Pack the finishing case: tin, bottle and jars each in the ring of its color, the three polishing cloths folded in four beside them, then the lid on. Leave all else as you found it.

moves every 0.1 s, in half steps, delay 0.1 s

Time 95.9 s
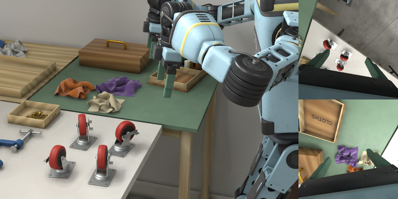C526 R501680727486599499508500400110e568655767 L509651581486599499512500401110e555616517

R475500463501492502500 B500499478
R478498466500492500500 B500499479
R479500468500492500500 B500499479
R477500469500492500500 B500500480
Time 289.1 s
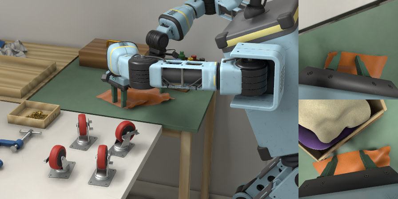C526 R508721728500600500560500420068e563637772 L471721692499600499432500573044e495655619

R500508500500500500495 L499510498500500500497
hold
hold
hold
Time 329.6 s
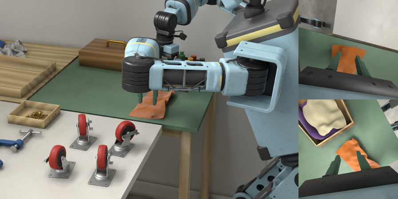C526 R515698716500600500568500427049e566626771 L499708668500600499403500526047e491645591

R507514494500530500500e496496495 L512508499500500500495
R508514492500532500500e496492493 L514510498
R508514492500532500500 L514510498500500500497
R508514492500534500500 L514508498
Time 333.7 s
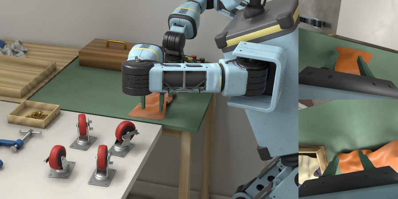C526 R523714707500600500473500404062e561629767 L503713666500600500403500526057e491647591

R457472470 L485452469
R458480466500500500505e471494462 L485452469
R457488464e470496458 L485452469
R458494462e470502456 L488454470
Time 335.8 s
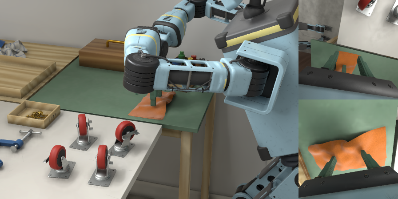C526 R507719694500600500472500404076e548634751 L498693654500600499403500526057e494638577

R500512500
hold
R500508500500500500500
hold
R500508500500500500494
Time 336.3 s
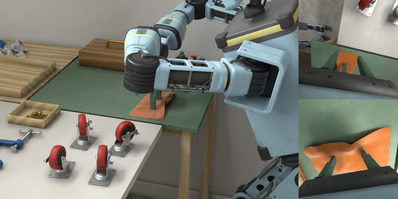C526 R506721694500600500472500404076e548636751 L498693654500600499403500526057e494638577

hold
R501508502500500500490
hold
R502508501499500498509
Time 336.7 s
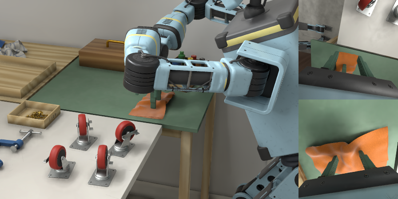C526 R506721694500600500472500404063e548636751 L498693654500600499403500526057e494638577

hold
R501508502500500500500
hold
R501508502500500500494
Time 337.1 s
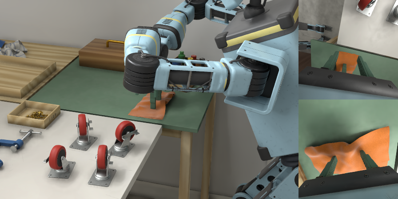C526 R506721694500600500472500404071e548636751 L498693654500600499403500526057e494638577

hold
hold
hold
R500508500500500500496
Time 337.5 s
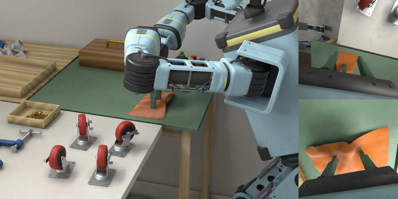C526 R506721694500600500472500404066e548636751 L498693654500600499403500526057e494638577

hold
R502508501500500500495
hold
R501508502499500498496
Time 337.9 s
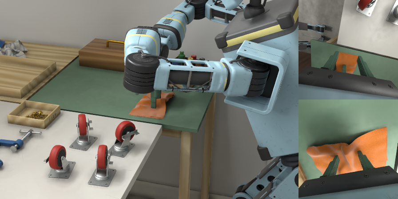C526 R506721694499600500472500404057e548636751 L498693654500600499403500526057e494638577

hold
R502508499500500500494
hold
R500508500500500500496
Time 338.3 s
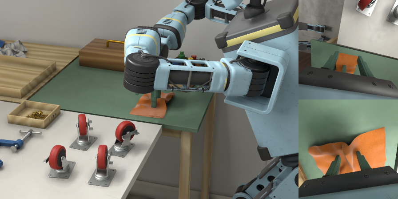C526 R506721694500600500472500404048e548636751 L498693654500600499403500526057e494638577

hold
hold
hold
R502506501499500498493
R502506501499500498490
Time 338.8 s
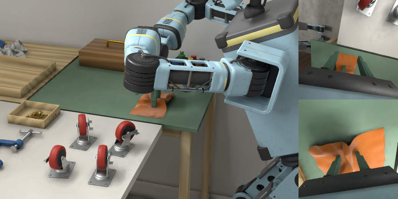C526 R506721694500600500472500404045e548636751 L498693654500600499403500526057e494638577

R500506500500500500494
hold
hold
R500506500500500500494
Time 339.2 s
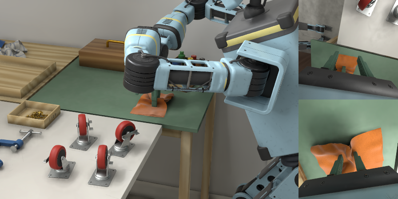C526 R506721694500600500472500404033e548636751 L498693654500600499403500526057e494638577

hold
R501506502500500500494
hold
hold
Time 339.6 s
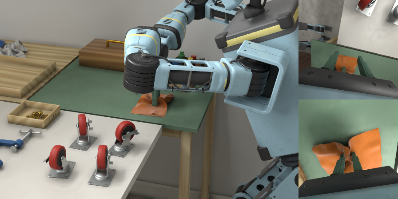C526 R506721694500600500472500404022e548636751 L498693654500600499403500526057e494638577

R500506500499500498494
hold
hold
R502506499500500500493
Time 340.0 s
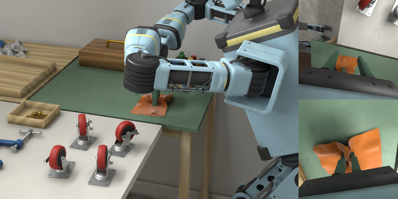C526 R506721694500600500472500404016e548636751 L498693654500600499403500526057e494638577

hold
hold
hold
R502506499500500500497
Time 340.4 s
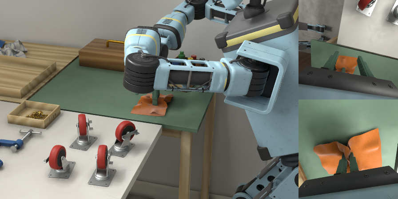C526 R506721694500600500472500404010e548636751 L498693654500600499403500526057e494638577

hold
hold
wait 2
R500506500499500498490
hold
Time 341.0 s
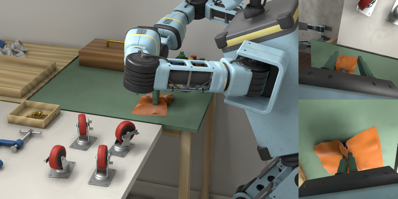C526 R506721694500600500472500404006e548636751 L498693654500600499403500526057e494638577

hold
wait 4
R502492499
R502476499
R500456500
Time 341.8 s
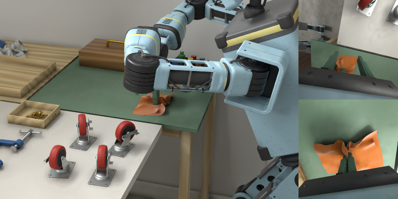C526 R507721694500600500472500404003e548636752 L498693654500600499403500526057e494638577

R501444502e509466504
R501440502e511460503
R503440503
R505442509500502500500
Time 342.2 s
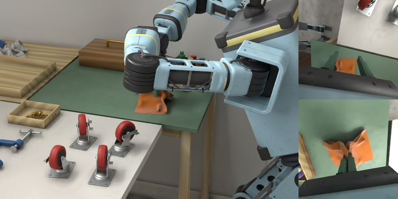C526 R507709694500600500472500404003e550629753 L498693654500600500403500526057e494637577

R507444517500504500500
R511448524500506500500
R512452530500508500500
R514458538500510500500e532470527
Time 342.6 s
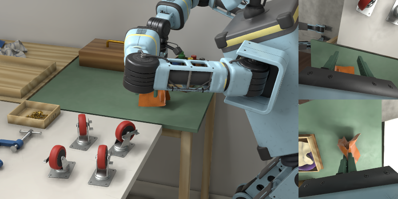C526 R508697698500600500469500405003e555623756 L498693654500600500403500526057e494638577

R518462543502510499500e532474527
R518464543501512498500e533482530
R517466541499512498500e533488530
R513474534500510500500e529488523 Le502492501
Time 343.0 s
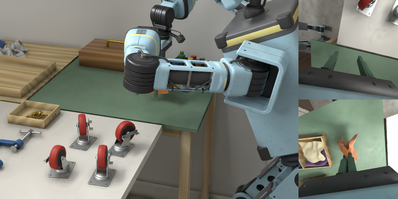C526 R512688707500600500462500408003e562617763 L498693654500600500403500526057e494637577

R508482523500506500500
R505490511
hold
hold
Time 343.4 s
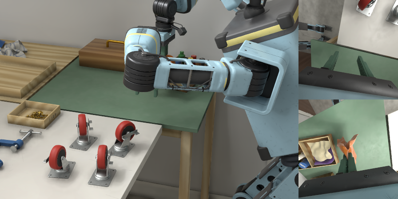C526 R514684712500600500457500410003e566616767 L498693654500600499403500526057e494636577

hold
hold
hold
hold
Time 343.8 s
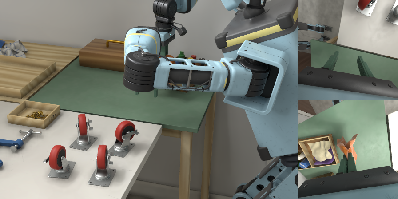C526 R514684712500600500457500410003e566616767 L498693654500600499403500526057e494636577

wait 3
R507500517506502498500
R513498534511502495500
R521496548516502491500
R527496561520504488500
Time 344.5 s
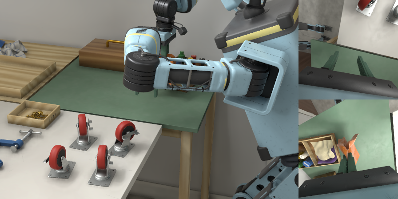C526 R515683716502600504456504410003e567615768 L498693654500600499403500526057e494636577

R530496564522504490500e519484507
R530496564522504490500e521482507
R530496564522504488500e517490508
R530496564524504487500e514492507
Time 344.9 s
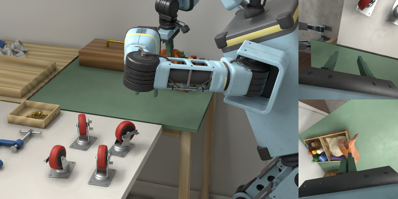C526 R522683729510598519455521413003e572612770 L498693654500600499403500526057e494636577

R529498562524502487500e511490503
R528500559524502487500
R527502555524502487500
R529504552524502487500
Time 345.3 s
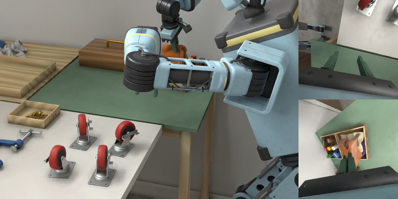C526 R528682743519592535456540420003e575611771 L498693654500600500403500526057e494636577

R529504552524502487500
R529504552524502487500
R529510552523500485500e499498498
R526514551522500488500
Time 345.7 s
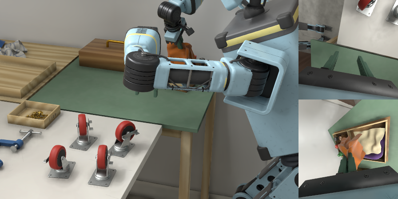C526 R535683755528582550460558429003e576611772 L498693654500600499403500526057e494636577

R521516540516500491500
R516516527511500495500
R508508512505500496500
R501502504
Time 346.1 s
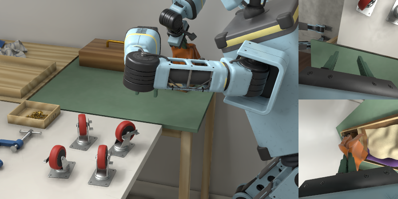C526 R539687764534573560464569437003e576612773 L498693654500600499403500526057e494636577

hold
hold
hold
hold
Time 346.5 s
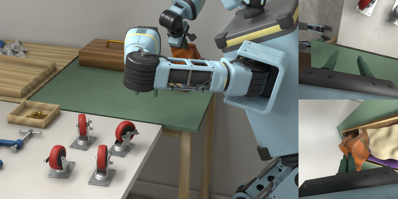C526 R540687764534572560465569437003e576612773 L498693654500600499403500526057e494636577

hold
hold
hold
hold
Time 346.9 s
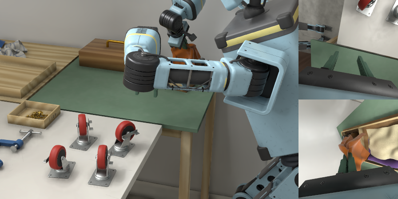C526 R540687764534572560465569437003e576612773 L498693654500600499403500526057e494636577

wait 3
R499504498504498501500
R499508496507494502500
R500514492509492504500
R499518490512490505500
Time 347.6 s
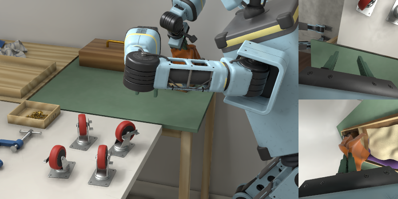C526 R539688764532571563465571438003e575613772 L498693654500600499403500526057e494636577

R499520490512488505500
R497522488512488505500
R496524486510490506500
R496524485508490506500
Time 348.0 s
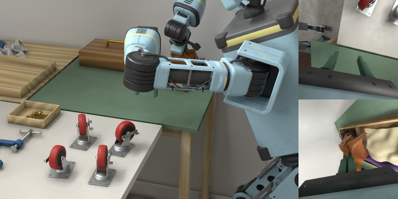C526 R539692762524566571467575442003e570614769 L498693654500600499403500526057e494636577

R490522480
R487520476496500501500
R483516476492504500500
R483514476489506499500e484506486
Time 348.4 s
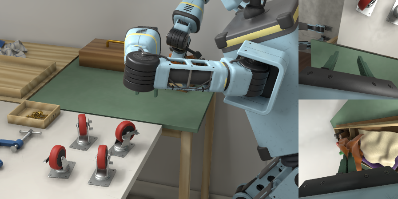C526 R537697757519565574468575442003e565617766 L498693654500600499403500526057e494636577

R482516474489508499500e481510484
R482516474489508499500
R484518478489508497500
R484520479491508496500
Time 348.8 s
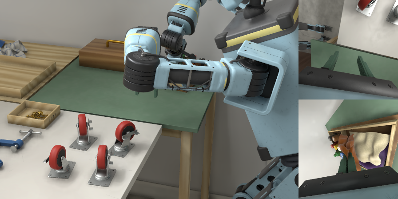C526 R533700751524570567465571439003e562619764 L498693654500600499403500526057e494637577

R484522478491506498500
R485522477489504499500
R486524479489504499500
R487526483492504500500
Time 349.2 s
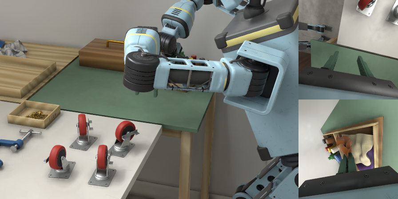C526 R530705747529574560463567435003e558623762 L498693654500600499403500526057e494636577

R489528484492504500500
R491528484492504500500
R493522489
R496516493498500501500
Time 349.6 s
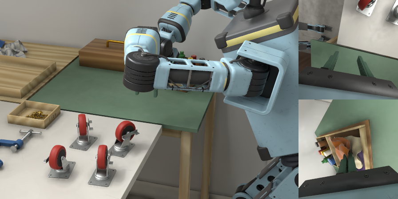C526 R527711743531578554461563432003e556628761 L498693654500600499403500526057e494636577

hold
hold
hold
hold
R498500501500498500500
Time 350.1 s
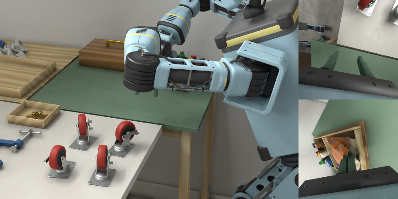C526 R527713742531579554461562432003e555630760 L498693654500600499403500526057e494636577

R496500501500494500500
R496500499500490500500
R494500500500488500500
R494500500500488500500e498490494
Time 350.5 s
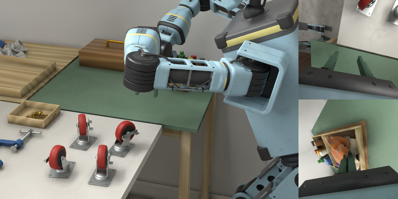C526 R526713742528579555465562430003e555630760 L498693654500600499403500526057e494636577

R494500500500488500500
R496498499500490500500
R498498501500494500500
R498500501
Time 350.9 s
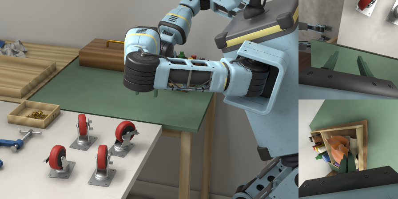C526 R525713742523579557471562427003e555628759 L498693654500600499403500526057e494636577

hold
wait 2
R501498504500500500515
R502494506
R504494507
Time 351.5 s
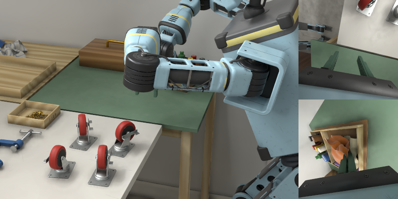C526 R525713742523579557471562427006e555628760 L498693654500600499403500526057e494636577

R504494505
hold
hold
hold
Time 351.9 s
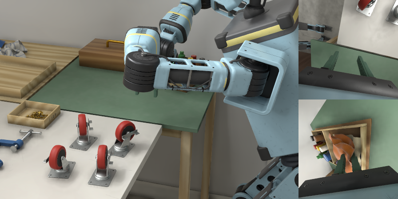C526 R525712743523579557471562427018e556627761 L498693654500600499403500526057e494636577

R498494494500500500504
R495484489500500500503
R493474483
R492468479498500501503
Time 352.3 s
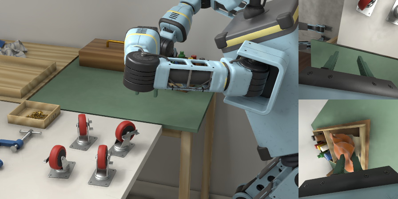C526 R525709742523579557471562427022e556626760 L498693654500600499403500526057e494636577

R493464481495502504500
R497464488489504505508
R499464496481506507500
R502464501478508510500
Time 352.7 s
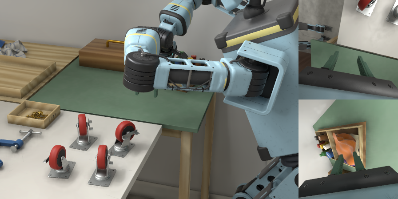C526 R524702738522583552468556424030e557623760 L498693654500600499403500526057e494636577

R503472503482508509500
R502482501487506506500e524490520
R500492500492502502500e513492509
R500498500498500501505
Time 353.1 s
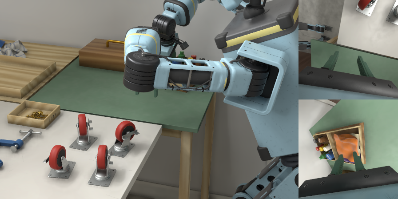C526 R524696739519590540461544419030e564620767 L498693654500600499403500526057e494637577

hold
hold
R500500500500500500497
hold
